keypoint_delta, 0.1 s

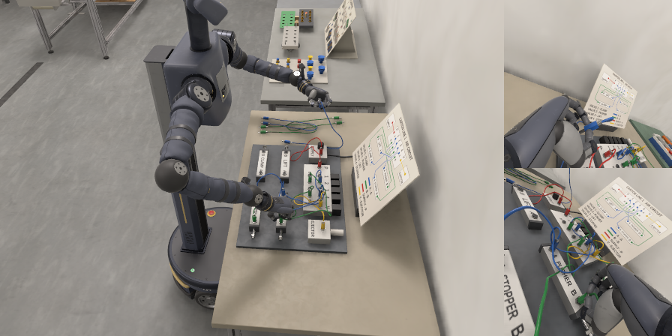R 60 1180 1056, 7 100 3, 90 -8 42, 0, tips 17 37 105, 19 56 106, 7 45 62, -10 43 56, -22 42 51. L 257 1051 1579, -8 24 -97, -100 -1 8, 2, tips 18 -34 106, 19 -57 108, 7 -45 62, -10 -42 56, -22 -42 51. Base. Camera 1250, -3 66 75, 100 4 0

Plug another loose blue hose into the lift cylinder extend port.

R499514498498500499498500499t501508497i501493497m500499501r500499500l500500500 L501500499505501499496501500t501492496i501508496m500500500r500501501l500500500 B500500500
